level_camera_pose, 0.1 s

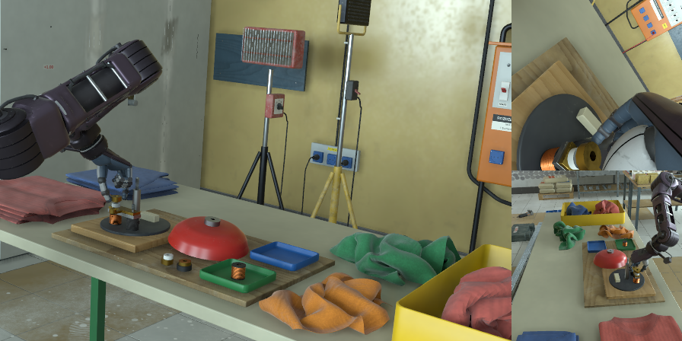R -293 401 1538, 19 97 -17, 66 0 75, 18, tips 13 18 104, 12 61 105, 6 37 62, -8 34 55, -18 33 50. Base. Camera 505, 2 20 98, 100 -7 0
R427600634519597483566500575018t500500500i500500500m500500500r500500500l500500500 B500500500

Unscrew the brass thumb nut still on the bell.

R427600634510596476593499537019
